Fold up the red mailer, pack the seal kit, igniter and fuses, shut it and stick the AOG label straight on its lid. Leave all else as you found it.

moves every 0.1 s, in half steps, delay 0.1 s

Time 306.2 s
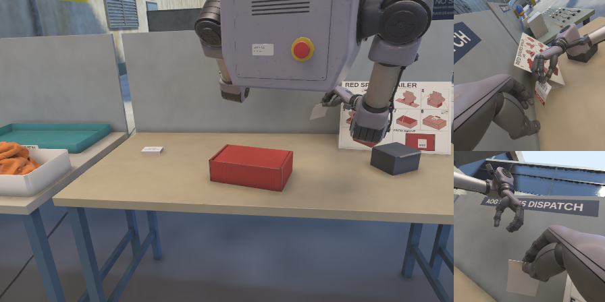C521 R597583591447556564491421561000t515540624i521551624m505554626r488557621l471550609e597573475 L566565602498600500401498487031t515476625i522431625m505430625r487430622l467429609e502556548

B497502498
B491506495
B485511491
B479516487
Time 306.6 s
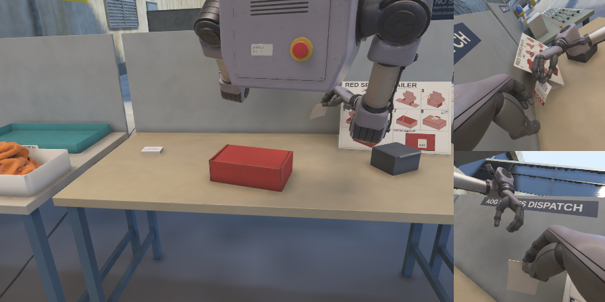C521 R596583589447556564491421561000t515540624i521551624m505554626r488557621l471550609e593573472 L565565601498600500401498488031t515476625i522431625m505430625r487430622l467429609e500556547

B473520483
B467524480
B463527477
B458531474
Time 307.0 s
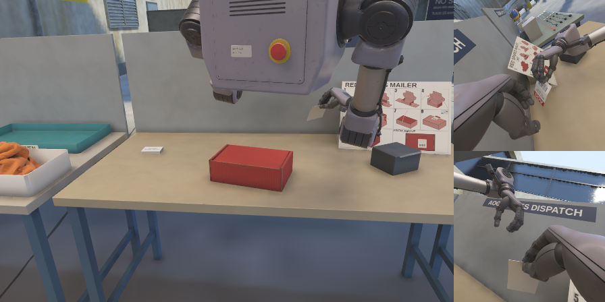C521 R590583579451556567495422562000t515540624i521551624m505554626r488557621l471550609e580573462 L560565593498600500400498493031t515476625i522431625m505430625r487430622l467429609e490556542

B454534472
B450537469
B447540467
B444542465
